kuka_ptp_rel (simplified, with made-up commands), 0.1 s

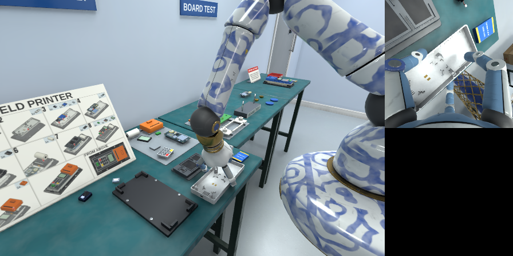R joints 19 49 30 122 110 -54 53, 398 -67 32, -13 -46 -88, -95 -19 24, 85, tips 0 -55 146, 36 21 146, -46 30 147. Torso joints 580. Base. Camera 286 488 469, 33 -83 -45, -92 -38 2

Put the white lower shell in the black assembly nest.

PTP_REL {A1 0.83, A2 -0.92, A3 1.27, A4 0.52, A5 0.02, A6 -0.54, A7 -0.66}
GRIP(72.7)
SET_thumb({thumb_x 0.0, thumb_y -1.5, thumb_z 0.0})
SET_index({index_x 1.9, index_y 1.4, index_z 0.0})
SET_middle({middle_x -2.0, middle_y 1.0, middle_z 0.0})
